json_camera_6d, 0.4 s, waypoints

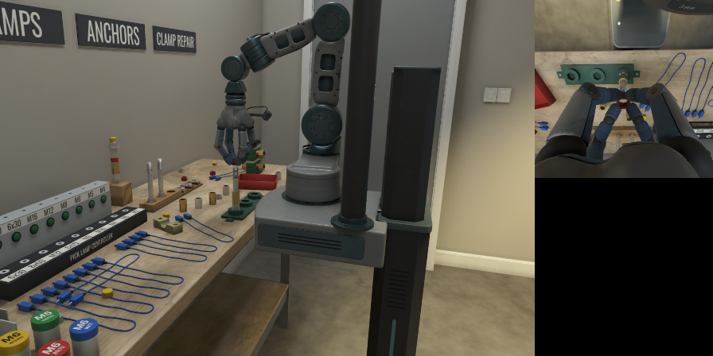R -94 -57 1271, -2 97 26, -90 10 -43, 18, tips 0 -18 156, 17 0 157, 0 19 157, -20 0 157. Base. Camera 452, 1 -97 -26
{"arm": {"position": [-0.094, -0.057, 1.271], "rotation": [0.443, 0.237, -0.865, -0.896, 0.100, -0.432], "gripper": 0.018, "thumb": [0.000, -0.018, 0.156], "index": [0.017, 0.000, 0.157], "middle": [0.000, 0.019, 0.157], "ring": [-0.020, 0.000, 0.157]}, "base": [0.000, 0.000, 0.000]}

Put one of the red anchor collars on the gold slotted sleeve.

{"arm": {"position": [-0.094, -0.034, 1.279], "rotation": [0.443, 0.237, -0.865, -0.896, 0.099, -0.432], "gripper": 0.004, "thumb": [0.000, -0.012, 0.153], "index": [0.006, -0.001, 0.152], "middle": [-0.001, 0.008, 0.151], "ring": [-0.009, -0.001, 0.152]}, "base": [0.000, 0.000, 0.000]}
